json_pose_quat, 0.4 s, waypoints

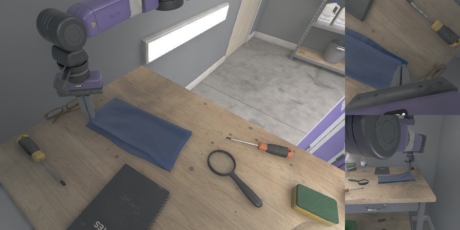R 511 677 52, 1 2 -100, 62 78 2, 3. Camera 81 865 499, 37 -58 -72, -79 -60 8
{"arm": {"position": [0.511, 0.677, 0.052], "rotation": [0.000, -0.331, -0.944, -0.010], "gripper": 0.003}}

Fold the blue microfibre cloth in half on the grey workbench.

{"arm": {"position": [0.509, 0.681, 0.026], "rotation": [0.003, -0.331, -0.942, -0.060], "gripper": 0.016}}
